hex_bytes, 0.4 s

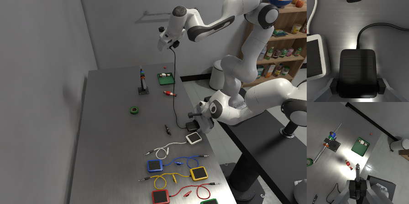R 96 584 1139, -12 89 43, 76 -20 62, 9. L 262 952 795, -46 89 -7, -16 0 99, 65. Camera 974, -1 69 73, 100 1 0

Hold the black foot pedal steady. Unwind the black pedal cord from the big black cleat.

55C623B8B8AD66881DFFF7FF80180080080080050E
